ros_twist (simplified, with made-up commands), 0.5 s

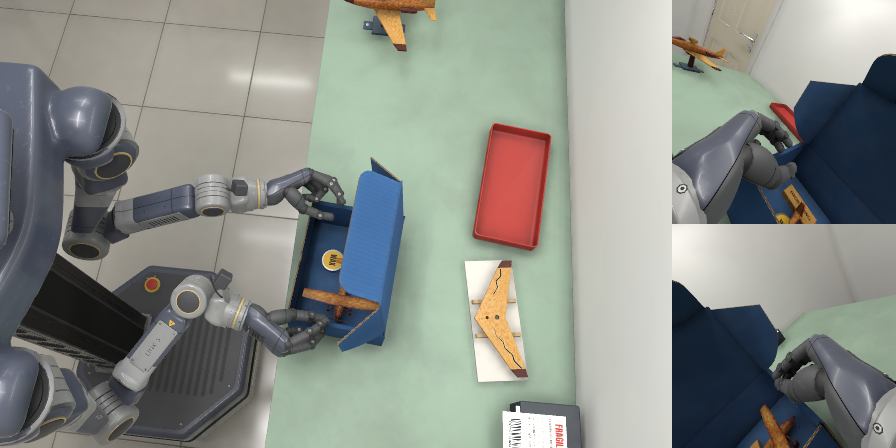R 480 -15 130, 87 40 -30, 45 -89 12, 0, tips 15 43 124, 24 50 125, 6 51 125, -10 40 64, -21 39 58. L 479 214 129, 86 -40 -31, -45 -88 -12, 22, tips 15 -28 124, 24 -65 126, 6 -65 125, -10 -40 66, -21 -39 61. Base. Camera 532 -238 1224, -4 36 -93, 99 10 0

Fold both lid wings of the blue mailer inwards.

right_twist: {linear: {x: -0.006, y: -0.047, z: 0.055}, angular: {x: -0.02, y: 0.10, z: 0.15}}
right_gripper: {position: 0.012}
right_thumb: {thumb_x: -0.001, thumb_y: -0.038, thumb_z: 0.005}
right_index: {index_x: 0.005, index_y: 0.029, index_z: 0.004}
right_middle: {middle_x: 0.001, middle_y: 0.032, middle_z: 0.004}
right_ring: {ring_x: 0.000, ring_y: 0.000, ring_z: 0.003}
right_little: {little_x: 0.000, little_y: 0.000, little_z: 0.001}
left_twist: {linear: {x: 0.011, y: 0.050, z: 0.046}, angular: {x: 0.02, y: 0.10, z: -0.15}}
left_gripper: {position: 0.025}
left_thumb: {thumb_x: 0.000, thumb_y: 0.004, thumb_z: 0.000}
left_index: {index_x: 0.000, index_y: -0.004, index_z: -0.002}
left_middle: {middle_x: 0.000, middle_y: -0.004, middle_z: 0.000}
left_ring: {ring_x: 0.000, ring_y: 0.000, ring_z: 0.000}
left_little: {little_x: 0.000, little_y: -0.002, little_z: -0.002}
cmd_vel: {linear: {x: 0.000, y: 0.000}, angular: {z: 0.000}}
